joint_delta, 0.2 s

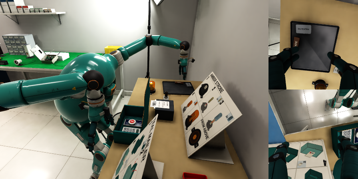R joints 108 125 -63 130 116 -93 -56, 328 -394 165, 0 0 -100, -1 100 0, 126, tips 0 -75 146, 12 74 147, -12 74 147. L joints 132 85 -104 80 -74 82 -53, 583 418 120, 8 4 -100, 29 -96 -2, 76, tips 0 47 145, 12 -46 146, -12 -46 146. Torso joints 363. Base. Camera 622 -780 615, -31 82 -48, 94 35 -2

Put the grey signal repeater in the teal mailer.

Rt500500500i500500500m500500500 L456453509360514490408501t500500500i500500500m500500500 B500500500
